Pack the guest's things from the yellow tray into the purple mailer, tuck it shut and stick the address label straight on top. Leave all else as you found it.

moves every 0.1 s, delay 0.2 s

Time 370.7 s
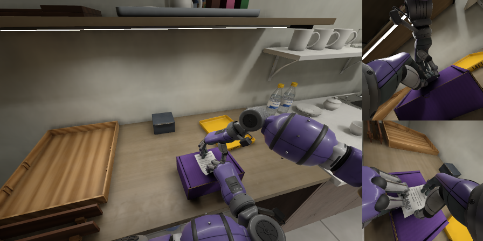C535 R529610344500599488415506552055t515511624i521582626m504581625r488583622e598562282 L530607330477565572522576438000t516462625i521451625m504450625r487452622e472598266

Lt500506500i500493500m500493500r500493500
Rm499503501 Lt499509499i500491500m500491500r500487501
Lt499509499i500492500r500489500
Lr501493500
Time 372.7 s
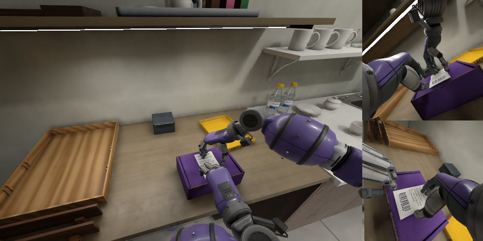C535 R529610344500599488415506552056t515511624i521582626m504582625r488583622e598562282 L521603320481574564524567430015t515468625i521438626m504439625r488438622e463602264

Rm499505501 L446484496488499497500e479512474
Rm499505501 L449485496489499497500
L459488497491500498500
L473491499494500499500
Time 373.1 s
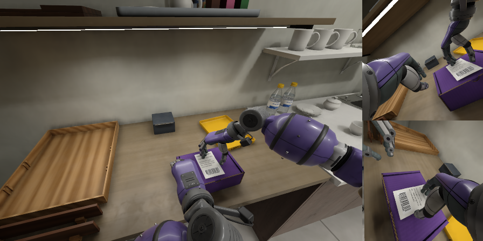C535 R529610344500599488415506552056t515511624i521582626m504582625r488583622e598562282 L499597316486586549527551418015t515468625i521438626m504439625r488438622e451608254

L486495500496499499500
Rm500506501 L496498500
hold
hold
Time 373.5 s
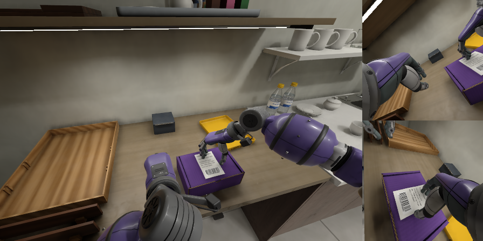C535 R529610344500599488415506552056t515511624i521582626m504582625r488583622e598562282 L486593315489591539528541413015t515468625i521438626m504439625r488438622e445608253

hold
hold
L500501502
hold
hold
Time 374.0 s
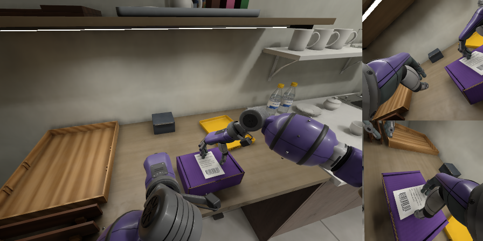C535 R529610344500599488415506552056t515511624i521582626m504582625r488583622e598562282 L486593315489591539529541413015t515468625i521438626m504439625r488438622e445608253

hold
R498498499501506498500m500505502 Lt500504500i500496500m500495500r500496500
R496494497502514496500 Lt500510500i500490500m500490500r500490500
R494493495504522494500m500503501 Lt500515500i500485500m500485500r500486500
R492495494506527493500m500497499 Lt500518500i500483500m500484500r500488500
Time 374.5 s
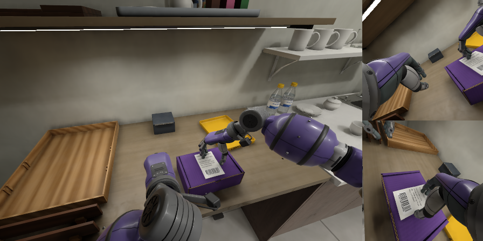C535 R529609343500599489417506555057t515511624i521582626m504585626r488583622e598561281 L486593315489591539529541413016t515469625i521437626m504438625r488437622e445608253

R490500494506528493500m500495498 Lt500518499i500482499m500482500r500483500
R490503495506526494500e490505507 Lt500514500i500487500m500487500r500486500
R495506498504515496500 Li500493500m500492500
R499506500501505499500 Lt500503500
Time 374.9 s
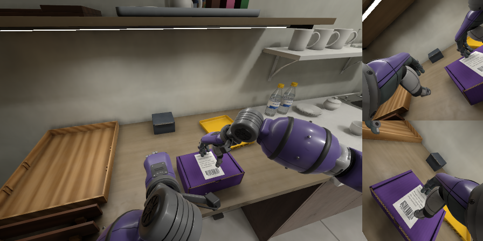C535 R526608341507600495444508582057t515511624i521582626m504585626r488583622e598561281 L486593315489591539529541413054t515488625i521418626m504419625r488421622e445608253

R501505500498501503500
R502502501497500506500
R503501501495500510500
R503500502493500513500
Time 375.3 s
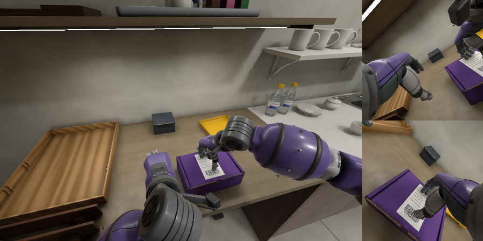C535 R525610341508600496456507589056t515511624i521582626m504582625r488583622e597563282 L486593315489591539529541413070t514496625i521411626m504411625r488411622e445608253

R504499502492500515500
R503499502493500515500
R503499501494500512500
R502499500496500508500
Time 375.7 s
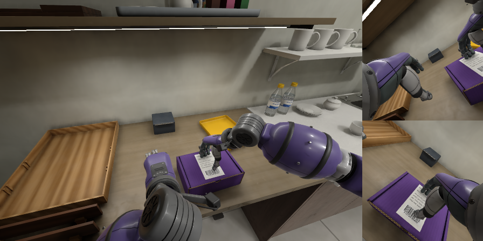C535 R525609341490599487454507589056t515511624i521582626m504582625r488583622e600563279 L486593315489591539529541413069t514495625i521411626m504411625r488411622e445608253

R501497499
R501494496
R503493490
R504496485
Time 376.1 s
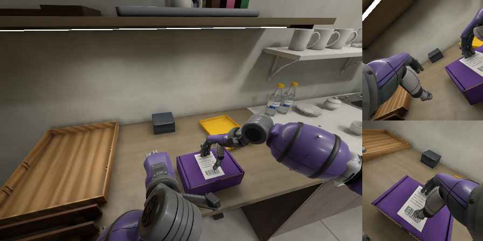C535 R526608341478596481454507588056t515511624i521582626m504582625r488583621e602563276 L486593315489591539529541413069t514495625i521411626m504411625r488411622e445608253

R504500484 L500500500
R504504485
R503506489
R501508493
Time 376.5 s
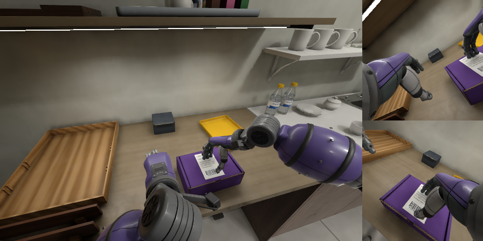C535 R527607335478596481454506588056t515511624i521582626m504582625r488583621e605562273 L486593315489591539529541413069t514495625i521411626m504411625r488411622e445608253

R500506497501500498500
R499503499503500494500
R498502499505500490500
R497502498506500486500
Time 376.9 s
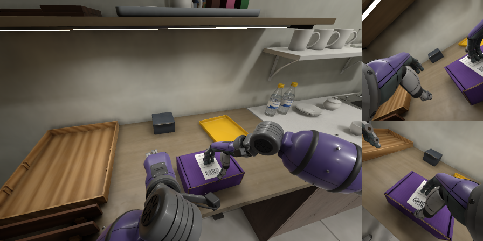C535 R528609332479596482454506588056t515511624i521582626m504582625r488583621e607562270 L486593315489591539529541413069t514495625i521411626m504411625r488411622e445608253

R496502498507500485500
R496502499507500485500e490500513
R498501499506500489500
R499500499504500492500
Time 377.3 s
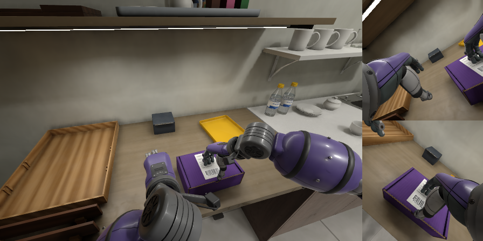C535 R528610332498600491455507589056t515511624i521582626m504582625r488583621e604563274 L486593315489591539529541413069t514495625i521411626m504411625r488411622e445608253

R500497498
R501494496
R503493491
R504496485
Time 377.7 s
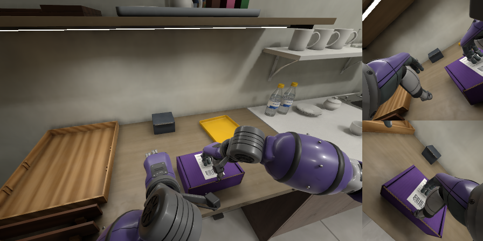C535 R527610331510599498456507590056t515511624i521582626m504582625r488583621e601563277 L486593315489591539529541413069t514495625i521411626m504411625r488411622e445608253

R504500483
R504504485
R503507489
R501508493
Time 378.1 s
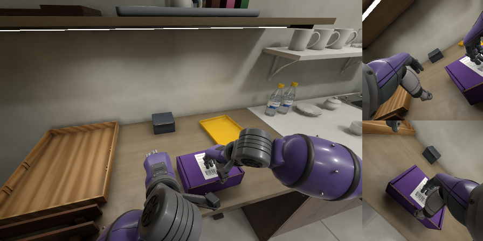C535 R529608326510599498456507590056t515511624i521582626m504582625r488583621e604562274 L486593315489591539529541413069t514495625i521411626m504411625r488411622e445608253

R501505497499500502500
R502502500497500506500
R503501501494500510500
R503500501492500513500
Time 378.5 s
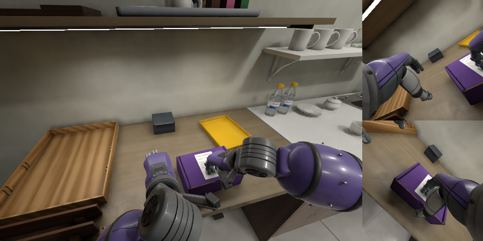C535 R530610322509600497456506589056t515511624i521582625m504582625r488583621e606562272 L486593315489591539529541413069t514495625i521411626m504411625r488411622e445608253

R503499502492500515500
R503499502493500515500
R503499502494500512500
R502499501496500507500m500501501
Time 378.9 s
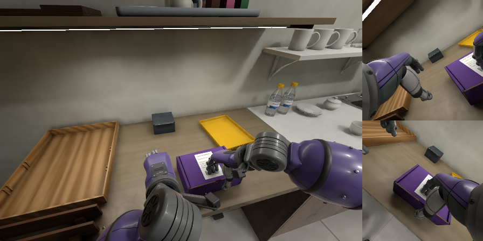C535 R530610322493599489455507589056t515511624i521582626m504582625r488583621e610560267 L486593315489591539529541413069t514495625i521411626m504411625r488411622e445608253

R501500500498500504500
hold
hold
Rr499501500
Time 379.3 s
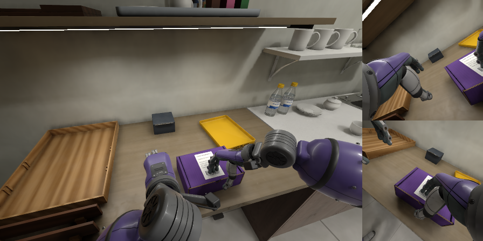C535 R531609323478596481454506588056t515511624i521582626m504583626r488582621e612559264 L486593315489591539529541413069t514495625i521411626m504411625r488411622e445608253

hold
hold
Rr500501501 L500500499
hold
L500500500
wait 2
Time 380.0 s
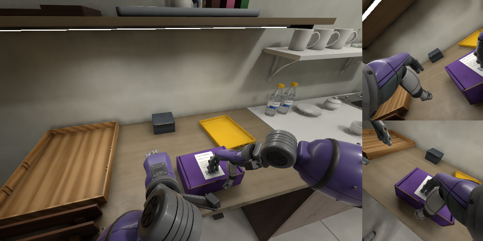C535 R530609323477596481454506588056t515511624i521582626m504583626r488583622e612559264 L486593315489591539529541413069t514495625i521411626m504411625r488411622e445608253

R501490501
R504479503501498499500
R517477511504493499500
R531482520507487498500r500499499
R538486525509484498500
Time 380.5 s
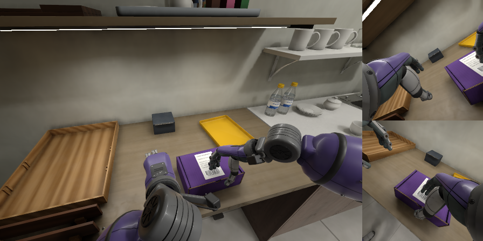C535 R532604324479596482451505587056t515511624i521582626m504583626r487584622e613557264 L486593315489591539529541413069t514495625i521411626m504411625r488411622e445608253

R540489526510483497500
R542489527510482497500
R541490525510483497500
R540490525510483497500
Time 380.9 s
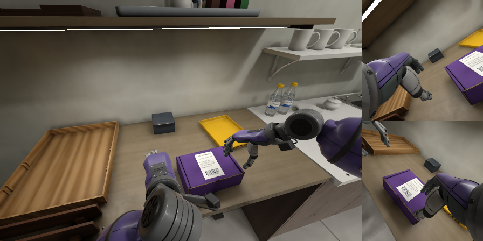C535 R549598335485599491432496573056t515511624i521582626m504583626r487582621e615552262 L486593315489591539529541413069t514495625i521411626m504411625r488411622e445608253

R538491524509484497500e496498510
R530493519508487498500e495498510
R521495513506490498500e495500508
R511497507e497500505
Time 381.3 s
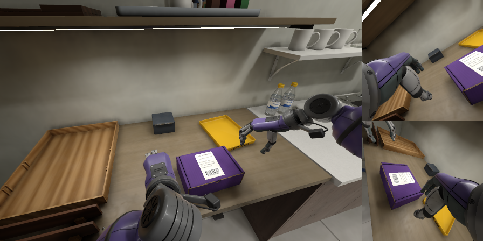C535 R566594346489599502416490554056t515511624i521582626m504583626r487582621e615551264 L486593315489591539529541413069t514495625i521411626m504411625r488411622e445608253

hold
hold
hold
hold
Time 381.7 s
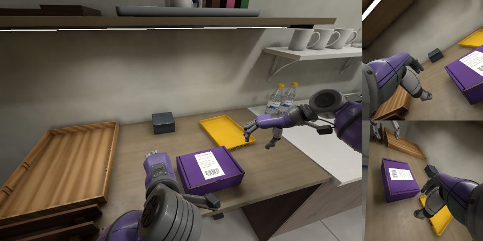C535 R570593348490599505413489547056t515511624i521582626m504583626r487582621e613552266 L486593315489591539529541413069t514495625i521411626m504411625r488411622e445608253

hold
hold
hold
hold
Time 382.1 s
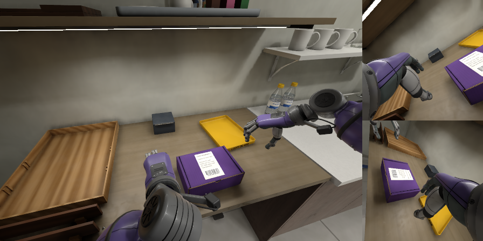C535 R570593348491599505413489548056t515511624i521582626m504583626r487582621e613551266 L486593315489591539529541413069t514495625i521411626m504411625r488411622e445608253

hold
hold
hold
hold
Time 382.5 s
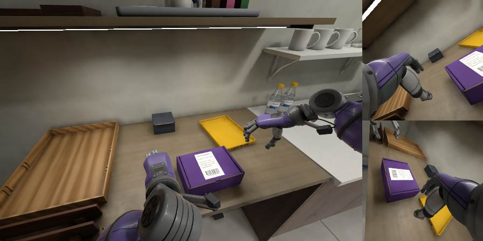C535 R570593348491599505413489548056t515511624i521582626m504583626r487582621e613551266 L486593315489591539529541413069t514495625i521411626m504411625r488411622e445608253

done
